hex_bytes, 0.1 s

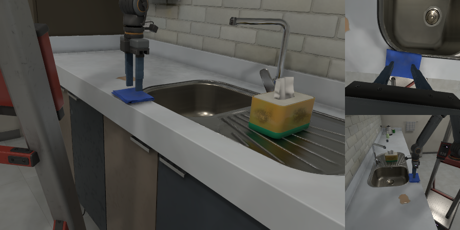R -123 287 1069, 1 100 0, 56 0 -83, 61. Camera 1193, 2 35 94, 100 -5 0

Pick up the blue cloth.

7FC80D819800800800864
